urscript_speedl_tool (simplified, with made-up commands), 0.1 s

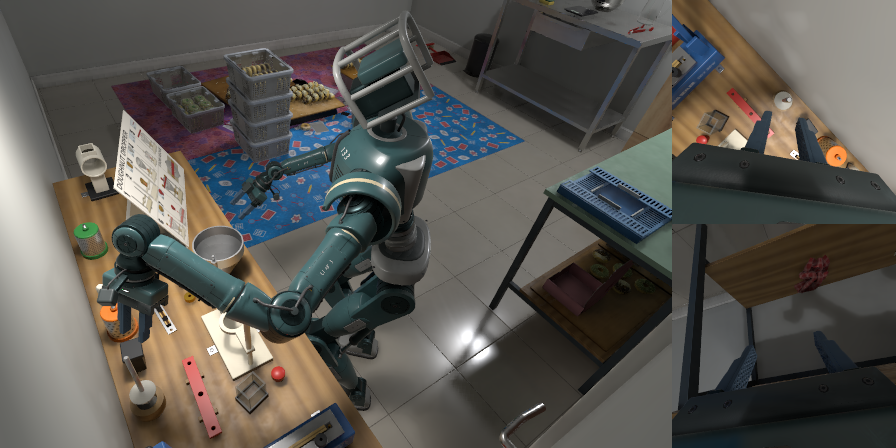R -290 1108 1239, -66 66 -36, 48 0 -88, 80. L -330 743 460, -13 94 -32, -92 0 39, 34. Base. Camera 1790, 6 68 73, 100 -8 0

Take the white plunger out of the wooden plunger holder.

right: speedl(in_tool([0.000, 0.000, 0.000, 0.00, 0.00, 0.00]), a=5)
right: rq_move(69)
left: speedl(in_tool([0.026, 0.021, 0.147, 0.00, 0.00, 0.00]), a=5)
left: rq_move(176)
set_base([0.000, 0.000, 0.00])
